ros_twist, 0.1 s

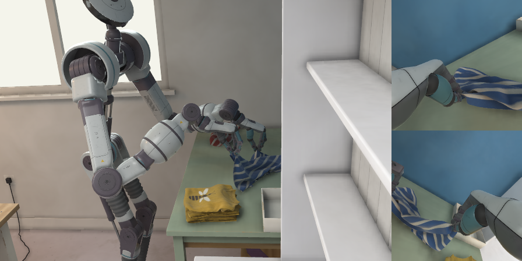R 612 -112 983, 32 2 -95, 95 7 32, 0, tips 21 47 154, 31 62 155, 6 62 154. L 678 190 870, 10 4 -99, -94 -34 -11, 0, tips 20 -45 154, 30 -62 155, 6 -61 154. Base. Camera 908 -1690 1685, -26 90 -35, 96 26 -7

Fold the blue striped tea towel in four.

right_twist: {linear: {x: -0.024, y: 0.042, z: 0.049}, angular: {x: 0.01, y: 0.00, z: -0.08}}
right_gripper: {position: 0.000}
right_thumb: {thumb_x: 0.000, thumb_y: 0.000, thumb_z: 0.000}
right_index: {index_x: 0.000, index_y: 0.000, index_z: 0.000}
right_middle: {middle_x: 0.000, middle_y: 0.000, middle_z: 0.000}
left_twist: {linear: {x: 0.009, y: 0.046, z: 0.136}, angular: {x: 0.05, y: -0.12, z: -0.18}}
left_gripper: {position: 0.000}
left_thumb: {thumb_x: 0.000, thumb_y: 0.000, thumb_z: 0.000}
left_index: {index_x: 0.000, index_y: 0.000, index_z: 0.000}
left_middle: {middle_x: 0.000, middle_y: 0.000, middle_z: 0.000}
cmd_vel: {linear: {x: 0.000, y: 0.000}, angular: {z: 0.00}}
